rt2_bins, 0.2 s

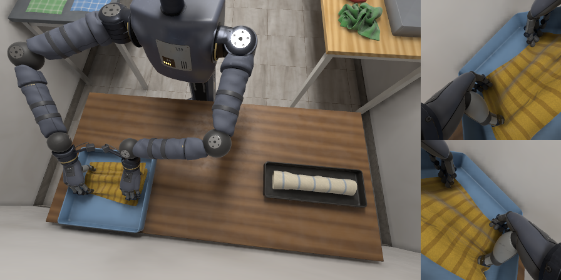R 622 -269 23, 5 2 -100, 94 33 5, 75, tips 16 -1 124, 21 90 126, 4 90 125, -13 90 121, -27 90 109. L 588 -78 23, 5 0 -100, -100 0 -5, 75, tips 16 0 124, 21 -90 126, 4 -90 125, -13 -90 122, -27 -90 109. Base. Camera 580 283 877, -30 -12 -95, -27 96 -3

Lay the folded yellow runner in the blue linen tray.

0 127 127 129 128 128 128 29 128 126 127 128 130 128 128 130 128 128 130 128 128 131 127 127 128 128 127 128 128 30 128 130 128 128 126 128 128 126 128 128 126 128 128 126 127 128 128 128
